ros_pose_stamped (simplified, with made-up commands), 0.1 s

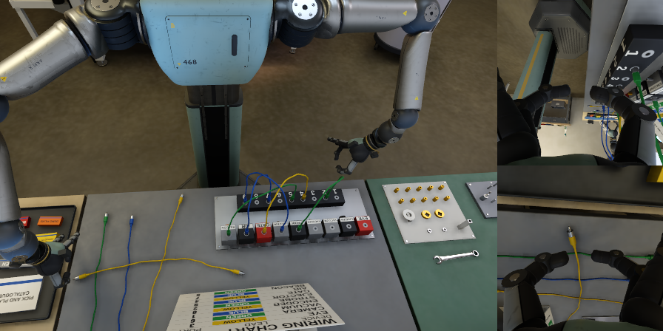R 510 -468 73, -4 7 -100, -99 -15 3, 28, tips 0 -24 129, 23 102 129, 0 22 131, -23 100 132. L 200 453 110, -6 -53 -84, 100 -8 -2, 24, tips 0 22 129, 23 -102 129, 0 -20 130, -23 -103 129. Base. Camera 820 10 1049, -56 9 -83, 9 99 5
right_pose: {position: {x: 0.5096, y: -0.4678, z: 0.0728}, orientation: {x: -0.757, y: 0.652, z: 0.039, w: 0.011}}
right_gripper: {position: 0.0281}
right_thumb: {thumb_x: 0.0000, thumb_y: -0.0240, thumb_z: 0.1294}
right_index: {index_x: 0.0230, index_y: 0.1023, index_z: 0.1294}
right_middle: {middle_x: 0.0000, middle_y: 0.0218, middle_z: 0.1305}
right_ring: {ring_x: -0.0230, ring_y: 0.0999, ring_z: 0.1316}
left_pose: {position: {x: 0.2000, y: 0.4527, z: 0.1101}, orientation: {x: 0.704, y: 0.653, z: -0.213, w: 0.180}}
left_gripper: {position: 0.0241}
left_thumb: {thumb_x: 0.0000, thumb_y: 0.0218, thumb_z: 0.1290}
left_index: {index_x: 0.0230, index_y: -0.1023, index_z: 0.1293}
left_middle: {middle_x: 0.0000, middle_y: -0.0200, middle_z: 0.1303}
left_ring: {ring_x: -0.0230, ring_y: -0.1026, ring_z: 0.1292}
base: {forward: 0.0000, left: 0.0000, turn_left: 0.000}

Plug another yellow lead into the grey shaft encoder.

right_pose: {position: {x: 0.5243, y: -0.4470, z: 0.0480}, orientation: {x: -0.734, y: 0.679, z: 0.018, w: -0.012}}
right_thumb: {thumb_x: 0.0000, thumb_y: -0.0241, thumb_z: 0.1293}
right_index: {index_x: 0.0230, index_y: 0.1024, index_z: 0.1293}
right_middle: {middle_x: 0.0000, middle_y: 0.0219, middle_z: 0.1305}
right_ring: {ring_x: -0.0230, ring_y: 0.1037, ring_z: 0.1278}
left_pose: {position: {x: 0.1996, y: 0.4526, z: 0.1102}, orientation: {x: 0.704, y: 0.653, z: -0.212, w: 0.181}}
left_gripper: {position: 0.0240}
left_thumb: {thumb_x: 0.0000, thumb_y: 0.0220, thumb_z: 0.1284}
left_index: {index_x: 0.0230, index_y: -0.1025, index_z: 0.1291}
left_middle: {middle_x: 0.0000, middle_y: -0.0198, middle_z: 0.1303}
left_ring: {ring_x: -0.0230, ring_y: -0.1027, ring_z: 0.1294}
base: {forward: 0.0002, left: 0.0000, turn_left: 0.000}
